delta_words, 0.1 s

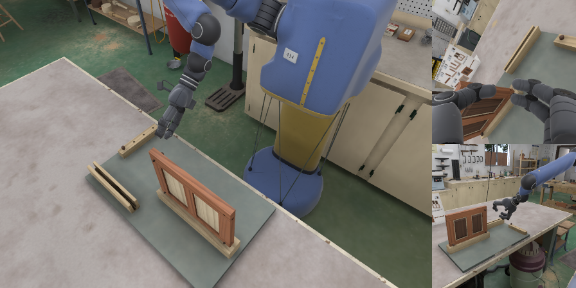R -197 661 588, -50 63 -60, -2 68 73, 26, tips 0 -25 158, 15 24 160, -15 23 160. Base. Camera 890, -2 77 64, 100 3 0

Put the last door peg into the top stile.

R left 23 down 13 away 15 tipnear 6 cw 9 tipright 12 open 1t500500500i500500500m500500500 B500500500
